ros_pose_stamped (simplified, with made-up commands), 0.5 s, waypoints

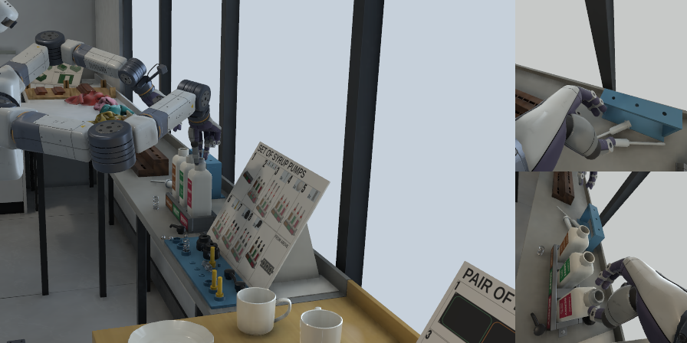R 593 -176 206, 3 4 -100, 54 84 5, 38, tips 15 21 125, 23 73 125, 7 73 125, -10 41 62, -22 40 58. L 621 243 210, 20 -40 -90, -75 -65 13, 45, tips 15 -16 124, 24 -77 125, 6 -77 125, -10 -40 66, -22 -39 60. Base. Camera 44 -1988 659, 36 90 -25, 93 -36 4
right_pose: {position: {x: 0.5932, y: -0.1759, z: 0.2064}, orientation: {x: 0.285, y: 0.958, z: 0.022, w: 0.012}}
right_gripper: {position: 0.0376}
right_thumb: {thumb_x: 0.0151, thumb_y: 0.0206, thumb_z: 0.1246}
right_index: {index_x: 0.0233, index_y: 0.0730, index_z: 0.1254}
right_middle: {middle_x: 0.0067, middle_y: 0.0733, middle_z: 0.1253}
right_ring: {ring_x: -0.0099, ring_y: 0.0410, ring_z: 0.0625}
right_little: {little_x: -0.0216, little_y: 0.0396, little_z: 0.0576}
left_pose: {position: {x: 0.6206, y: 0.2433, z: 0.2102}, orientation: {x: 0.892, y: -0.390, z: 0.174, w: 0.147}}
left_gripper: {position: 0.0455}
left_thumb: {thumb_x: 0.0154, thumb_y: -0.0163, thumb_z: 0.1240}
left_index: {index_x: 0.0239, index_y: -0.0766, index_z: 0.1255}
left_middle: {middle_x: 0.0063, middle_y: -0.0769, middle_z: 0.1247}
left_ring: {ring_x: -0.0098, ring_y: -0.0402, ring_z: 0.0658}
left_little: {little_x: -0.0216, little_y: -0.0390, little_z: 0.0599}
base: {forward: 0.0000, left: 0.0000, turn_left: 0.000}

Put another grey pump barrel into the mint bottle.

right_pose: {position: {x: 0.5932, y: -0.1759, z: 0.2064}, orientation: {x: 0.285, y: 0.958, z: 0.029, w: 0.009}}
right_thumb: {thumb_x: 0.0153, thumb_y: 0.0206, thumb_z: 0.1246}
right_index: {index_x: 0.0234, index_y: 0.0730, index_z: 0.1255}
right_middle: {middle_x: 0.0066, middle_y: 0.0724, middle_z: 0.1253}
right_ring: {ring_x: -0.0099, ring_y: 0.0401, ring_z: 0.0658}
right_little: {little_x: -0.0212, little_y: 0.0396, little_z: 0.0580}
left_gripper: {position: 0.0526}
left_thumb: {thumb_x: 0.0154, thumb_y: -0.0053, thumb_z: 0.1260}
left_index: {index_x: 0.0209, index_y: -0.0906, index_z: 0.1275}
left_middle: {middle_x: 0.0053, middle_y: -0.0599, middle_z: 0.1137}
left_ring: {ring_x: -0.0099, ring_y: -0.0402, ring_z: 0.0659}
left_little: {little_x: -0.0214, little_y: -0.0390, little_z: 0.0600}
